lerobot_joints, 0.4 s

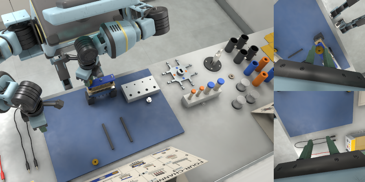R joints 148 58 -95 105 107 -102 -36, 486 -315 181, 0 0 -100, 100 -9 0, 42. L joints 153 2 -92 96 -61 86 132, 384 -77 180, -1 0 -100, -63 78 0, 25. Torso joints 301. Base. Camera 944 -278 1066, -41 34 -85, 50 86 11
{"right_j1.pos": 148.3, "right_j2.pos": 58.2, "right_j3.pos": -94.6, "right_j4.pos": 105.3, "right_j5.pos": 106.7, "right_j6.pos": -102.0, "right_j7.pos": -36.2, "right_grip.pos": 38, "left_j1.pos": 152.9, "left_j2.pos": 1.5, "left_j3.pos": -92.4, "left_j4.pos": 95.9, "left_j5.pos": -60.8, "left_j6.pos": 85.7, "left_j7.pos": 131.6, "left_grip.pos": 22, "t1.pos": 301.0, "forward.pos": 0.0, "left.pos": 0.0, "turn_left.pos": 0.0}

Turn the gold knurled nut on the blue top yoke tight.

{"right_j1.pos": 148.3, "right_j2.pos": 58.2, "right_j3.pos": -94.6, "right_j4.pos": 105.3, "right_j5.pos": 106.7, "right_j6.pos": -102.0, "right_j7.pos": -36.3, "right_grip.pos": 38, "left_j1.pos": 146.2, "left_j2.pos": 1.3, "left_j3.pos": -85.8, "left_j4.pos": 95.9, "left_j5.pos": -67.1, "left_j6.pos": 92.4, "left_j7.pos": 86.2, "left_grip.pos": 0, "t1.pos": 300.9, "forward.pos": 0.0, "left.pos": 0.2, "turn_left.pos": 0.0}
